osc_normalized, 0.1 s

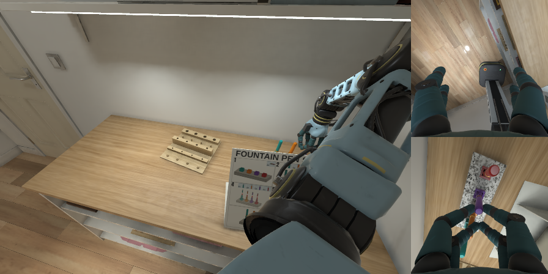R 139 -722 146, 0 0 -100, -77 64 0, 10, tips 18 -14 131, 19 12 131, -19 4 131, -19 -7 131. L 509 213 340, 0 0 -100, 0 -100 0, 112, tips 19 66 131, 19 -66 131, -19 -66 131, -19 66 131. Base. Head -46 41. Camera 111 -62 634, 52 -54 -66, -72 -70 0

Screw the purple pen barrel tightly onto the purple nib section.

[0.009, -0.024, -0.001, 0.000, 0.001, -0.338, 1.00, 0.000, 0.000, 0.000, 0.000, 0.000, 0.000, 0.000, 0.000, 0.000, 0.000, 0.000, 0.000, 0.000, 0.000, 0.000, 0.000, 0.000, 0.000, -1.00, 0.000, 0.000, 0.000, 0.000, 0.000, 0.000, 0.000, 0.000, 0.000, 0.000, 0.000, 0.000, 0.000, 0.000, 0.000, 0.000, 0.000]
